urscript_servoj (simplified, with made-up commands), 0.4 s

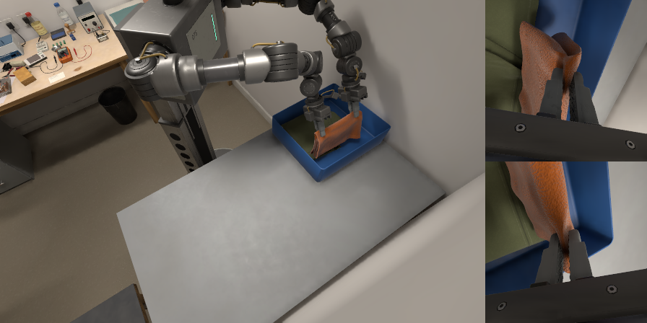R joints 93 -18 -129 69 -72 -6 -50, 590 -29 176, 38 -32 -87, 65 -57 50, 9. L joints 87 16 -116 67 -35 1 14, 709 109 175, 37 -33 -87, 65 -57 49, 10. Torso joints 846. Camera 548 -710 996, -24 48 -85, 95 31 -9
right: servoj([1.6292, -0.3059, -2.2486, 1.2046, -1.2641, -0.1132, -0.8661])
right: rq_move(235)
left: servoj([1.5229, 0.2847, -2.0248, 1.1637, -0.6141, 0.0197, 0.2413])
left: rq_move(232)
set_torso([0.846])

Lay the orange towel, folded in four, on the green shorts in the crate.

right: servoj([1.5613, -0.3368, -2.2331, 1.1697, -1.2839, -0.1526, -0.8545])
right: rq_move(245)
left: servoj([1.4898, 0.3286, -2.0371, 1.2200, -0.5858, -0.0220, 0.2299])
left: rq_move(241)
